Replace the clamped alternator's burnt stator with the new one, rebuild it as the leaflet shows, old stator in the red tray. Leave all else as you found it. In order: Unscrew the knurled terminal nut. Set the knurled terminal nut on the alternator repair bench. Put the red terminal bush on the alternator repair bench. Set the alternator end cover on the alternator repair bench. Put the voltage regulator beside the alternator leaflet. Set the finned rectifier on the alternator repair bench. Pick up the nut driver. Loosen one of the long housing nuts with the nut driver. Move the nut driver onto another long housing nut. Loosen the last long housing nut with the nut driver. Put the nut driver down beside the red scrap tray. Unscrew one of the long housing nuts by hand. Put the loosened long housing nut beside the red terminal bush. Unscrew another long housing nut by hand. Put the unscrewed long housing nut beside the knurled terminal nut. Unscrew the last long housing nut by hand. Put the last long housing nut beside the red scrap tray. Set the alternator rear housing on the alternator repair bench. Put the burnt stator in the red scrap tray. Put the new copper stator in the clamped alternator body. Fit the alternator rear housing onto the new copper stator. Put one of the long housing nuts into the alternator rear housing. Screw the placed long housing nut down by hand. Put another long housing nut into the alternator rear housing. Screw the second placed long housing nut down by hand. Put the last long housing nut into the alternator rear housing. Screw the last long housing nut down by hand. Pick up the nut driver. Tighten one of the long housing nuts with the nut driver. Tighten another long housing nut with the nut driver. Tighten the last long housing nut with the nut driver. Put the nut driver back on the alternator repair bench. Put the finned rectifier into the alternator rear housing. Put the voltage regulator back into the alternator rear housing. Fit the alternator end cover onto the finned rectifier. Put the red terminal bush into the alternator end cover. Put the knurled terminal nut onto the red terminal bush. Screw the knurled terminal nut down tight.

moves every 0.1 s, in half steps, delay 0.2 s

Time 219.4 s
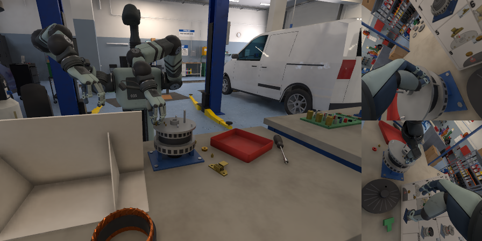C519 R425535400500600500590500456057t513505605i520575606m505574606r492534555e354482461 L475554407500600500433500574000t516464604i518460604m503451606r489461603e487485482

L501472506500476500500e461520490
L497472505e479510496
L501480504t498494498i499503499m501506498
hold
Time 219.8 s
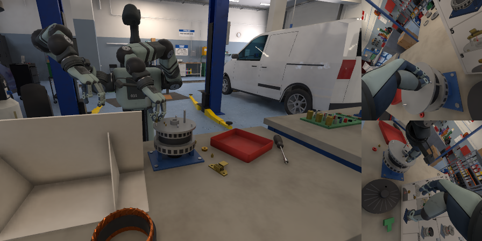C519 R425534400500600500590500456057t513505605i520575606m505574606r492534555e354482461 L475550407500600500417500556000t515463603i518459604m503451606r489461603e478489480

hold
L500500502t499493497
hold
Lt499492497
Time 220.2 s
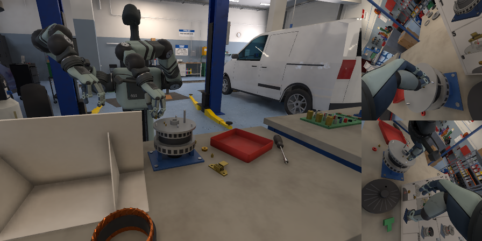C519 R425535400500600500590500456057t513505605i520575606m505574606r492534555e354482461 L475548407500600500417500556000t515464604i517460604m503450607r489461603e478489480

L506498507m500507497
L518498519t499492497
L536496536500502500500e546464523
L556494556500504500500t499492497m501508497e562444544
